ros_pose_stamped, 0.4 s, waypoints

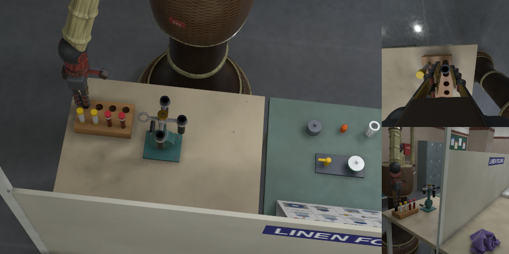R 571 -144 105, 0 0 -100, -93 -36 0, 26. Camera 1308 532 1908, -40 -16 -90, -45 89 4
pose: {position: {x: 0.5713, y: -0.1443, z: 0.1046}, orientation: {x: -0.825, y: 0.566, z: 0.000, w: 0.000}}
gripper: {position: 0.0261}

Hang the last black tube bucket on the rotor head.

pose: {position: {x: 0.5722, y: -0.1340, z: 0.1823}, orientation: {x: -0.825, y: 0.566, z: 0.000, w: 0.000}}
gripper: {position: 0.0172}
